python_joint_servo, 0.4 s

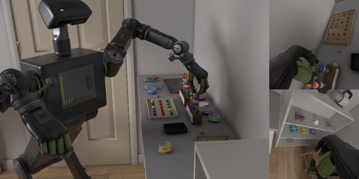R joints 80 80 -55 132 81 -82 43, 389 -285 239, 0 1 -100, 99 16 1, 13, tips 17 27 106, 18 67 107, 7 44 74, -10 40 66, -21 39 60. L joints 53 126 -68 116 110 -37 -9, 287 540 163, -1 2 -100, -100 -4 1, 19, tips 16 -30 124, 24 -64 125, 6 -64 125, -10 -40 66, -21 -39 60. Torso joints 373. Base. Camera 1013 -620 660, -66 67 -34, 72 69 -4
right.servo_j([1.401, 1.398, -0.965, 2.303, 1.408, -1.430, 0.743])
right.gripper.move(0.013)
right.move_thumb(0.017, 0.027, 0.106)
right.move_index(0.018, 0.067, 0.107)
right.move_middle(0.007, 0.044, 0.074)
right.move_ring(-0.010, 0.040, 0.066)
right.move_little(-0.021, 0.039, 0.060)
left.servo_j([0.923, 2.196, -1.186, 2.019, 1.921, -0.640, -0.164])
left.gripper.move(0.019)
left.move_thumb(0.016, -0.030, 0.124)
left.move_index(0.024, -0.064, 0.125)
left.move_middle(0.006, -0.064, 0.125)
left.move_ring(-0.010, -0.040, 0.066)
left.move_little(-0.021, -0.039, 0.060)
torso.move(0.373)
base.move(0.000, 0.000, 0.000)

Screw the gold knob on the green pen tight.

right.servo_j([1.400, 1.399, -0.965, 2.305, 1.407, -1.428, 0.744])
right.move_ring(-0.010, 0.041, 0.065)
left.servo_j([0.707, 2.258, -1.055, 2.179, 1.370, -0.617, 0.849])
left.gripper.move(0.020)
left.move_index(0.024, -0.065, 0.126)
left.move_middle(0.006, -0.065, 0.125)
